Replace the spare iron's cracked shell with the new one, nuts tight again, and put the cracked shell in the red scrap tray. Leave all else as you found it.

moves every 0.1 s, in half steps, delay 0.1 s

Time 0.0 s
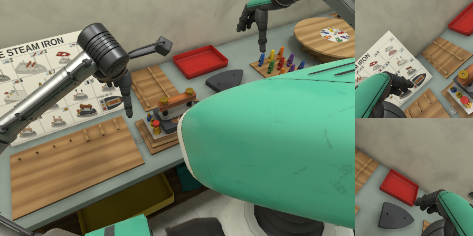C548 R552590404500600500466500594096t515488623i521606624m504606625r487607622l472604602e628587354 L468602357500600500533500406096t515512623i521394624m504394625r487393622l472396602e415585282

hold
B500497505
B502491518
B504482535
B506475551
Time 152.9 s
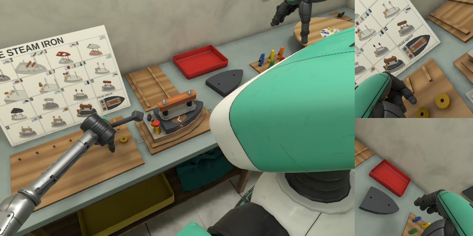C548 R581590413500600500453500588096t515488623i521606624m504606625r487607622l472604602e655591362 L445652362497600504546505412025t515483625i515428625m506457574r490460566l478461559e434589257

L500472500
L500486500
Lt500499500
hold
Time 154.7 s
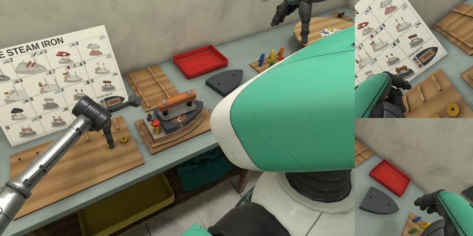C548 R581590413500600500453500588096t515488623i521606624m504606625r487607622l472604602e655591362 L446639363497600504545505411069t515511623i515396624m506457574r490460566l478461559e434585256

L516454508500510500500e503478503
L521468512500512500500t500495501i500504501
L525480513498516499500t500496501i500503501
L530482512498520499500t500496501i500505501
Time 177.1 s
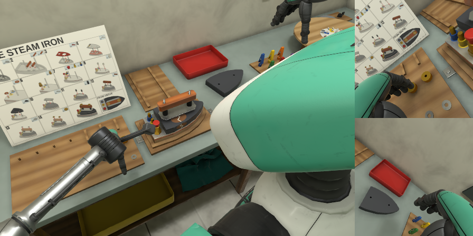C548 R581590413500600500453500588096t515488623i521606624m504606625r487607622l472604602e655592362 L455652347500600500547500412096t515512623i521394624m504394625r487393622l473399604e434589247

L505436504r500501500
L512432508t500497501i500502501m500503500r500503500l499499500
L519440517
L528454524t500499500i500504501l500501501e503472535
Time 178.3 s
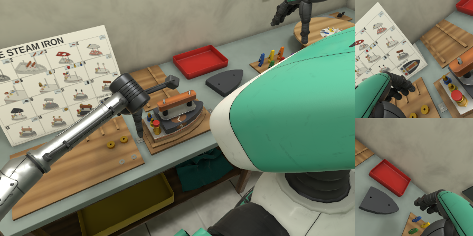C548 R581590413500600500453500588096t515488623i521606624m504606625r487607622l472604602e655592362 L472626363500600500547500412082t515502625i521405626m504404625r487405622l473407608e438576268

L539472535m500505500r500505500l500501501e518476544
L539476535t500496500i500503500m500505500r500505500l500503501e519478543
L539478535t500493500i500503500m500505500r500504500l500503501e524478546
L541484535t500496500i500503500m500505500r500505500l500504501
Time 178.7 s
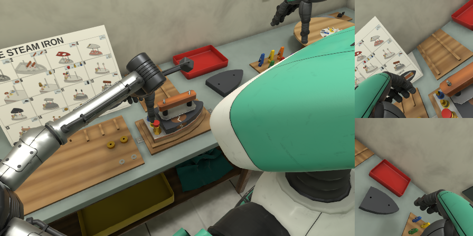C548 R581590413500600500453500588096t515488623i521606624m504606625r487607622l472604602e655592362 L479621369500600500547500412074t515498625i521409626m504410625r487411622l473410609e442571278

L542488538t500493500i500503500m500505500r500504500l499502500
L544492538t500497500i500505500m500505500r500505500l499501499
L544496538t500493500i500503500m500505500r500504500l499499499
L544498538t500497500i500505500m500505500r500505500l499500498
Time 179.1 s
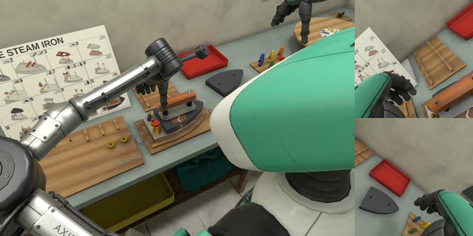C548 R581590413500600500453500588096t515488623i521606624m504606625r487607622l472604602e655592362 L488619377500600499547500412062t515492625i521414626m504416625r488416622l473417611e448570288

L544500538m500505500r500504500l499502498
L544502538t500498500i500505500m500505500r500505500l500495499e536492544
L539508535i500504500m500504500l500491499
L531516528t500498500i500504500
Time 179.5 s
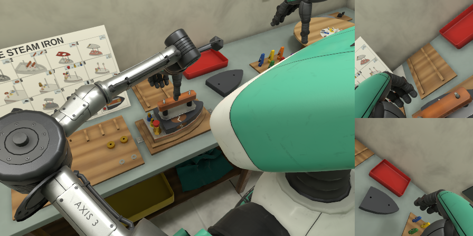C548 R581590413500600500453500588096t515488623i521606624m504606625r487607622l472604602e655591362 L497620385500600499547500412053t515488625i521418626m504422625r488422622l472414610e455569297

L518532515t500497500i500505500
L508540507t500496500
L502530501t500500499i500501500
Lt500496499i500503500m500502500
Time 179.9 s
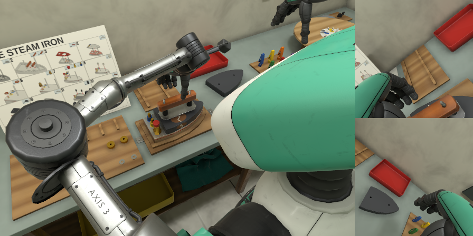C548 R581590413500600500453500588096t515488623i521606624m504606625r487607622l472604602e655591362 L501626388500600499547500412046t515485625i521424626m504423625r488423622l473410609e456572301

Lt500499500i501500500m500501500l500501500
Lt500497500i500502500l500507500
Lt500499500i500499500m500499500l499508500
Ll499506500
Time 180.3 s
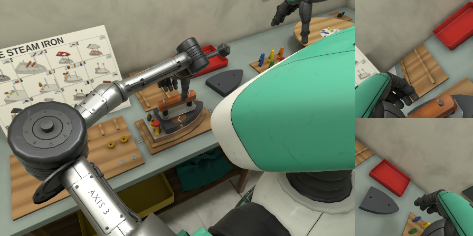C548 R581590413500600500453500588096t515488623i521606624m504606625r487607622l472604602e655591362 L501627388500600500547500412043t515483624i521425626m504425625r488423622l472416609e456572301

L497508501l500504500
L496524501l501503500
L494536500
L496532499
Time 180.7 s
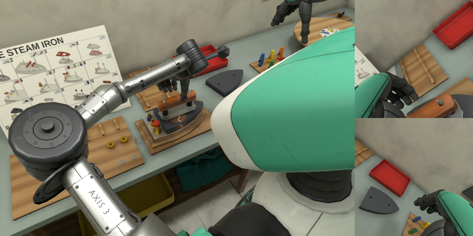C548 R581590413500600500453500588096t515488623i521606624m504606625r487607622l472604602e655591362 L500630388500600500547500412043t515482624i521424626m504424625r488423622l472420609e456574301

L498520499
L501510498
hold
hold
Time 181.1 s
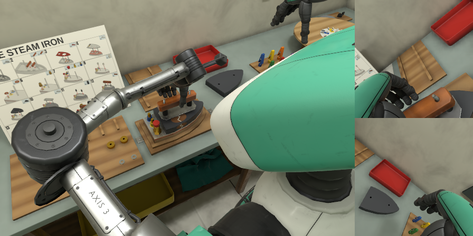C548 R581590413500600500453500588096t515488623i521606624m504606625r487607622l472604602e655591362 L500634388500600500547500412043t515482624i521424626m504424625r488423622l473421609e455575301

L500498500t500495500i500506500m500505500r500505500l500505500
Lt500490500i500512500m500511500r500511500l500511500
Lt500489500i500513500m500512500r500512500l500512500
Lt500489500i500507500m500511500r500511500l500511500
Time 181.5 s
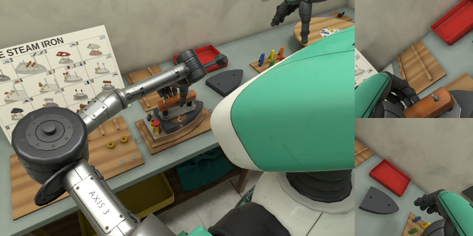C548 R581590413500600500453500588096t515488623i521606624m504606625r487607622l472604602e655591362 L500634388500600500547500412026t515475624i521434626m504433626r488432622l473430609e455575301

Lt500502500m500502500r500505500l500505500
L500500500t501491498i500506498m500501499r500502499l500505500
Lt502480493i500512496m500504497r500504499
Lt503470489i499515494m500507496
Lt502472490i499515495m500506497
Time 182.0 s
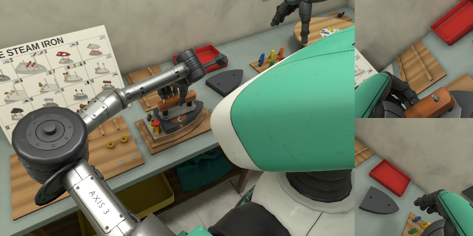C548 R581590413500600500453500588096t515488623i521606624m504606625r487607622l472604602e655591362 L500634388500600500547500412023t516473624i521436626m504435625r487435622l472438609e455575301

Lt502472490i499517494m500508497r501505498l500502500
hold
hold
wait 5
L501478498e503484497
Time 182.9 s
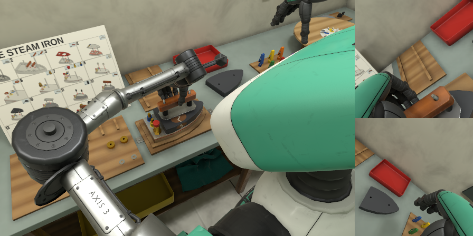C548 R581590413500600500453500588096t515488623i521606624m504606625r487607622l472604602e655591362 L500634388500600500547500412022t515473624i521436625m504435625r488435622l472440609e455575301

L501458498e503476492
L503446499e506476496
L499448497e505478493
L490450492
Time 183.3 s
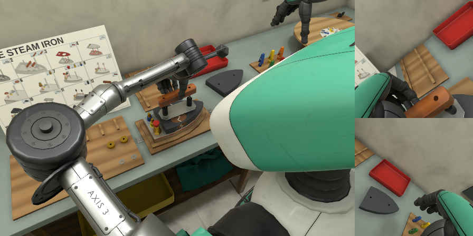C548 R581590413500600500453500588096t515488623i521606624m504606625r487607622l472604602e655592362 L500625388500600500547500412022t515473624i521436625m504435625r488435622l472440609e456571300

L477456481
L450472462
L426488445t501472490m501507498r500502499l500501500
L411498433e440508410
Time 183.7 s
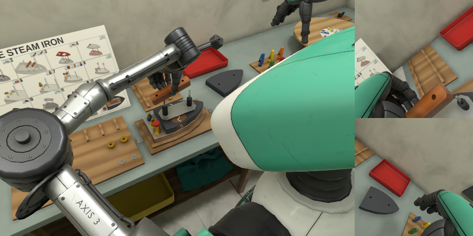C548 R581590413500600500453500588096t515488623i521606624m504606625r487607622l472604602e655592362 L490619381500600500547500412022t516473624i520436625m504435625r488437621l472440609e449570290

L408500430e446512405
L407506432e454518406
L411514433e461524406
L412530436e468530409
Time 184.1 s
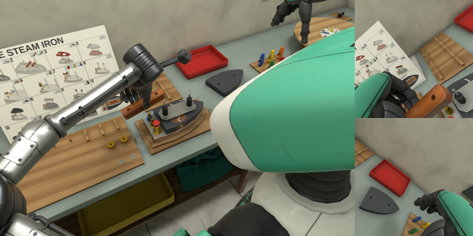C548 R581590413500600500453500588096t515488623i521606624m504606625r487607622l472604602e655592362 L471620367500600500547500412022t515473624i521436625m505435625r488437621l473441609e439573271

L414538436e475532407
L416552437
L417550440
L419552440m500508497r500501500
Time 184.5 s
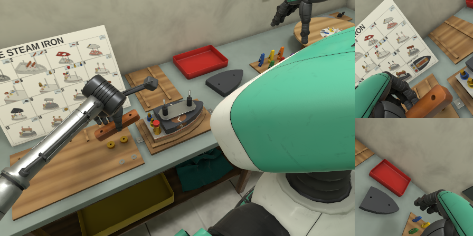C548 R581590413500600500453500588096t515488623i521606624m504606625r487607622l472604602e655592362 L454630354500600500547500412022t515473624i521436625m505435625r488437621l473441609e435581252

L420554438
L420554438
L421552441
L434552452e512520447
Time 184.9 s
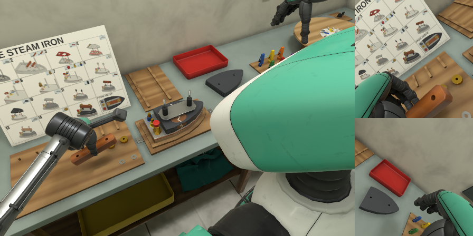C548 R581590413500600500453500588096t515488623i521606624m504606625r487607622l472604602e655592362 L437641342500600500547500412022t515473624i521436625m504435625r488437621l473441609e436589235

L453552465
L475550481
L489552490
L497548497
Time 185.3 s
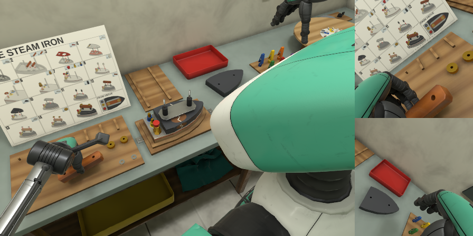C548 R581590413500600500453500588096t515488623i521606624m504606625r487607622l472604602e655591362 L431652337500600500547500412022t515473624i521436625m504435625r488437621l473441609e437592230

L498544499
L500530500
L501520498
L500512500
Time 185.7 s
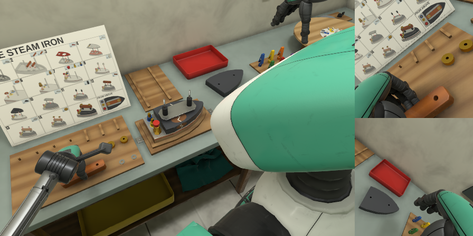C548 R581590413500600500453500588096t515488623i521606624m504606625r487607622l472604602e655591362 L431658337500600500547500412022t515473624i520436625m504435625r487435621l473441609e437594231

L500510500
hold
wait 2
Lt501486496i500509498m500504499r500501500
Lt500499500i500500501m500501500r500500501
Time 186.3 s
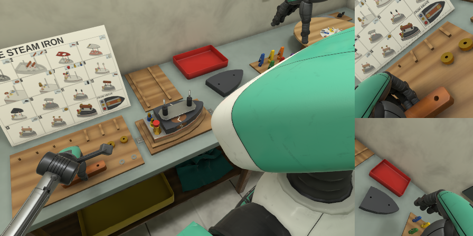C548 R581590413500600500453500588096t515488623i521606624m504606625r487607622l472604602e655591362 L431659337500600500547500412022t515473624i520435626m504435625r487435621l473441609e437594231

L500508500t500501500i500499500m500499500r500499500l500499500
Lt500501500i500498500m500498500r500498500l500498500
Lt500501500i500498499m500498500r500497499l500496500
Lt500502500i500497500m500497500r500497500l500495500
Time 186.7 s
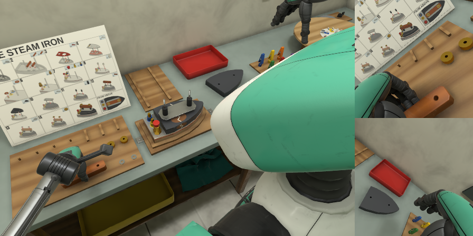C548 R581590413500600500453500588096t515488623i521606624m504606625r487607622l472604602e655592362 L430659337500600500547500412027t515475624i521433626m504433625r487433621l473440609e437594231

Lt500507500i500492500m500492500r500492500l500489501
L500500500t500508500i500491500m500491500r500491500l500485500
L500498500500502500500t500506500r500493500l500485500
Lt500502500
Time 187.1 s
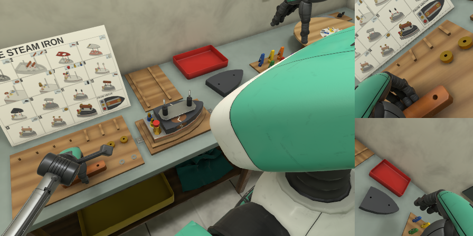C548 R581590413500600500453500588096t515488623i521606624m504606625r487607622l472604602e655592362 L431660337500600500546500411044t515483624i521424626m504424625r487424621l472423609e437594231

Ll500496500
hold
hold
Ll500501500
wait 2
L501476498
L502450501
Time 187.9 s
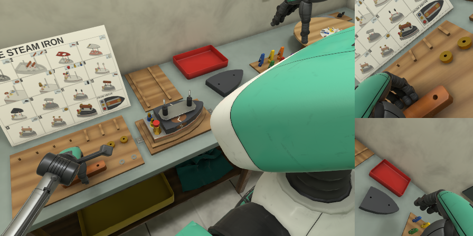C548 R581590413500600500453500588096t515488623i521606624m504606625r487607622l472604602e655592362 L431660337500600500546500411044t515483624i521423626m504424625r487424621l472421609e437594231

L510430508
L522424516t500499500i500501500r500501500l500501500e497476509
L543432534m500501500e492468535
L563444549l500501500
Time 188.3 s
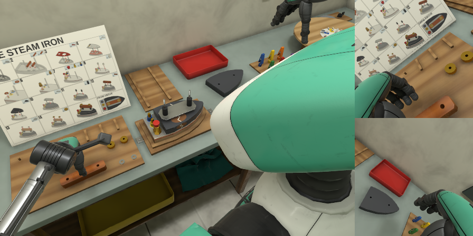C548 R581590413500600500453500588096t515488623i521606624m504606625r487607622l472604602e655592362 L433645339500600500546500411044t515482624i521424626m504424625r487424621l472422609e436590233

L577452560t500494499i500504499m500502499r500501500
L578456561t500498500i500502500m500502500r500501500l500501500
L578456561t500493499i500504499r500501500
L577456558t500501500i500501500r500502500l500502500e502466581
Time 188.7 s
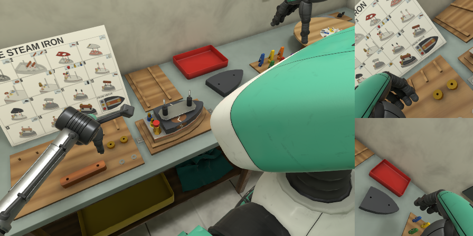C548 R581590413500600500453500588096t515488623i521606624m504606625r487607622l472604602e655591362 L449636351500600500546500411038t515479624i521427625m504426625r487425621l472423609e434584249

L577456558t500497500i500502500e509464585
L577456558t500502501i500500501m500502500r500502500l500502500e515464586
L578456561t500496500i500501500e521466588
L578454561503500499500t500501500m500502500r500501500l500502500e528464584
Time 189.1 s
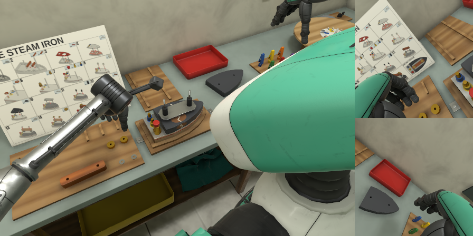C548 R581590413500600500453500588096t515488623i521606624m504606625r487607622l472604602e655592362 L465627363500600499546500411035t515478624i520428626m504427625r487427621l472425609e437576267

L581462560e533470583
L581470560t500501500r500501500e539474583
L578484561t500495500i500502500m500501500r500501500e541484582
L571500556t500499500i501501500e542490574
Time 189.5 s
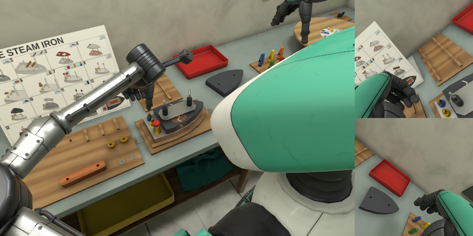C548 R581590413500600500453500588096t515488623i521606624m504606625r487607622l472604602e655592362 L481620376500600500546500411034t515477624i520429625m504428625r487428621l472426609e445571284

L548518538t500494499i500503500m500502500
L524532517t500502500i500499500m500501500
L506524502
hold
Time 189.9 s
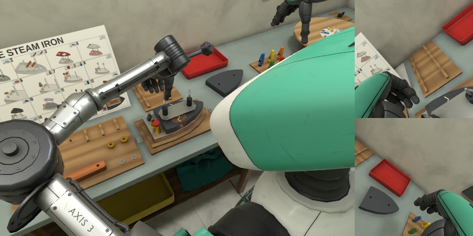C548 R581590413500600500453500588096t515488623i521606624m504606625r487607622l472604602e654592362 L490624382500600500546500411030t515475624i521430625m504430625r487429621l472426609e449572292

hold
L500500500
hold
hold
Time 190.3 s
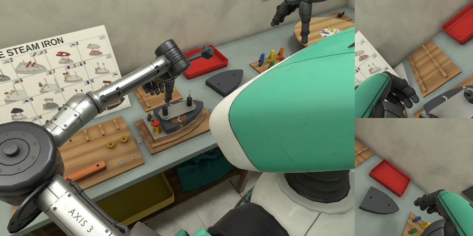C548 R581590413500600500453500588096t515488623i521606624m504606625r487607622l472604602e654592362 L490624382500600500546500411032t515476624i521429625m504430625r487429621l472426609e449572292

L501522498
L503544499
L502560501
L501560503
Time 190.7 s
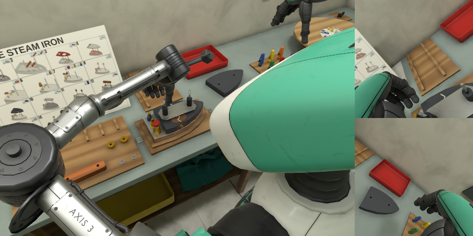C548 R581590413500600500453500588096t515488623i521606624m504606625r487607622l472604602e654592362 L490630382500600500546500411032t515476624i521429625m504430625r487429621l472426609e448575293

L500550500e500514506
L501530498500500500500e502506505
L501512498
hold
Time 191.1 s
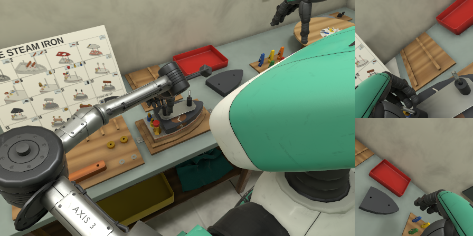C548 R581590413500600500453500588096t515488623i521606624m504606625r487607622l472604602e655591362 L490639382500600500546500411032t515476624i521429625m504430625r487429621l472426609e448578294

hold
Lt500498500i500502500m500503500r500502500l501503500
Lt500496500i500504500m500505500r500504500l501505500
Lm500505500r500505500l500505500
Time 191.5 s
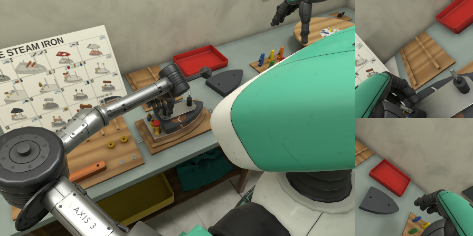C548 R581590413500600500453500588096t515488623i521606624m504606625r487607622l472604602e655591362 L490639382500600500546500411030t515475624i521430625m504431625r487430621l472428609e448578294

Lt500496500i500504500m500505500r500504500l500505500
Lt500497500i500504500m500505500r500504500l500505500
Lt500497500i500504500m500505500r500504500l500505500
Lt500497500i500504500m500505500r500504500l500505500
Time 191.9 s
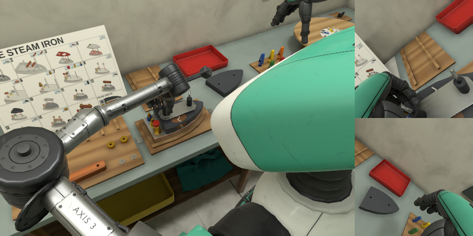C548 R581590413500600500453500588096t515488623i521606624m504606625r487607622l472604602e655591362 L490639382500600500546500411019t515471624i521435625m504438625r487435621l472435609e448578294

Lt500496500i500504500m500505500r500504500l500505500
Li500504500m500505500r500505500l500505500
Lt500499500i500504500m500501500l500505500
Lt500501500m500500499r500505500l500505500
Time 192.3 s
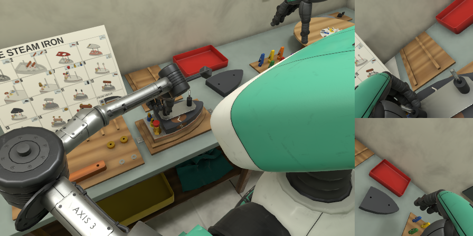C548 R581590413500600500453500588096t515488623i521606624m504606625r487607622l472604602e655591362 L490639382500600500546500411013t515469625i521440625m504442626r487441621l472442609e448578294

Lt500495499i500501500m500502499r500505500
Lt500490498i500503499m500504499
Lm500504499
Li500504499m500505499r500502500l500501500
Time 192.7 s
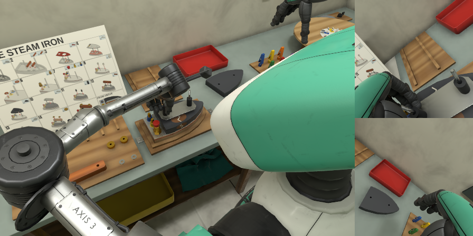C548 R581590413500600500453500588096t515488623i521606624m504606625r487607622l472604602e655591362 L490639382500600500546500411011t515467624i521440626m504442626r487446621l472445609e448578294

Li500505498m500505498
hold
hold
L500482500
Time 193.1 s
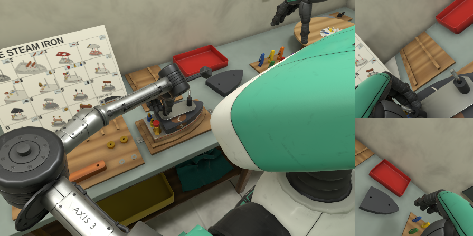C548 R581590413500600500453500588096t515488623i521606624m504606625r487607622l472604602e655591362 L490639382500600500546500411010t515467625i521441625m504443626r487448621l472446609e448578294

L500462500
L500448500
L500448500
L500448500
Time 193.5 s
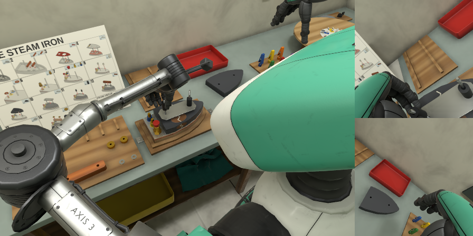C548 R581590413500600500453500588096t515488623i521606624m504606625r487607622l472604602e655591362 L490629382500600500546500411011t515467625i521441625m504443626r487448621l472446609e449575293

L500450500
Re500502500 L499450497e505474493
L491452495
L469460485
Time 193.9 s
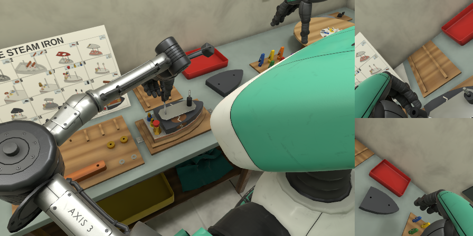C548 R581590413500600500453500588096t515488623i521606624m504606625r487607622l472604602e655592362 L490620382500600500546500411011t515467625i521441625m504443626r487448621l472446609e449570291

L445474477
L421498466
L408516460e459520429
L403530456e462524426
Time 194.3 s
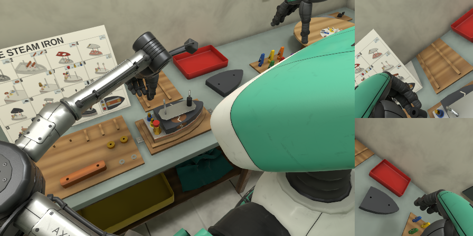C548 R581590413500600500453500588096t515488623i521606624m504606625r487607622l472604602e655591362 L472619375500600500546500411011t515467625i521441625m504443626r487448621l472446609e442573280

L405536457e468526428
L407542457t501490497e473532431
L406542459t501491497e477532431
L407542457e482534435
